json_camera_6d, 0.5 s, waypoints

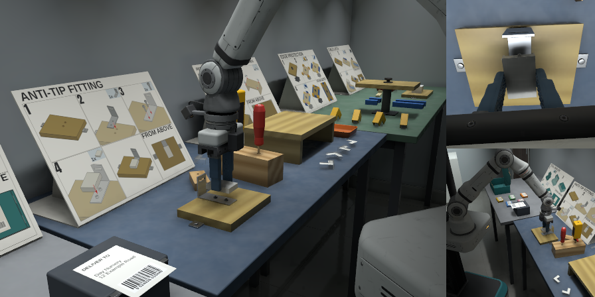R -2 71 887, 1 96 28, 50 -24 83, 37. Base. Camera 1179, -1 -96 -28
{"arm": {"position": [-0.002, 0.071, 0.887], "rotation": [-0.863, -0.132, 0.487, 0.504, -0.244, 0.828], "gripper": 0.037}, "base": [0.000, 0.000, 0.000]}

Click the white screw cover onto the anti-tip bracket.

{"arm": {"position": [0.000, 0.082, 0.889], "rotation": [-0.842, -0.144, 0.520, 0.540, -0.246, 0.805], "gripper": 0.027}, "base": [0.000, 0.000, 0.000]}
